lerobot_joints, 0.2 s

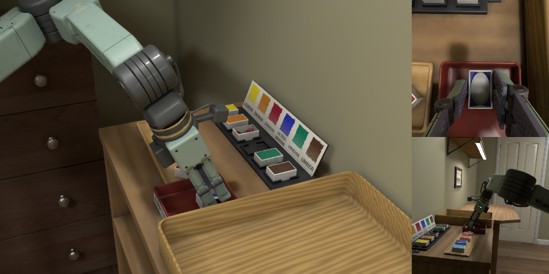R joints -50 107 82 120 95 85 -84, 721 -69 858, 40 8 -91, 20 -98 0, 33. Torso joints 553. Camera 583 -707 1362, 17 83 -52, 98 -20 1
{"j1.pos": -50.1, "j2.pos": 107.0, "j3.pos": 82.0, "j4.pos": 120.0, "j5.pos": 95.4, "j6.pos": 85.2, "j7.pos": -83.6, "grip.pos": 28, "t1.pos": 553.4}

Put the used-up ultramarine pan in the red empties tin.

{"j1.pos": -50.1, "j2.pos": 107.1, "j3.pos": 81.9, "j4.pos": 120.0, "j5.pos": 95.3, "j6.pos": 85.2, "j7.pos": -83.5, "grip.pos": 37, "t1.pos": 553.4}
